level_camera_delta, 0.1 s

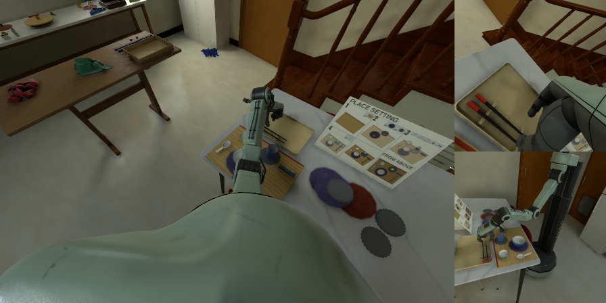R 248 692 647, 16 98 -16, 67 1 74, 23, tips 20 27 148, 20 85 150, 8 52 90, -14 48 79. Base. Camera 810, 0 84 54, 100 0 0

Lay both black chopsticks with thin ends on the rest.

R495522523496499494499t500499500i500500500m500500500r500500500
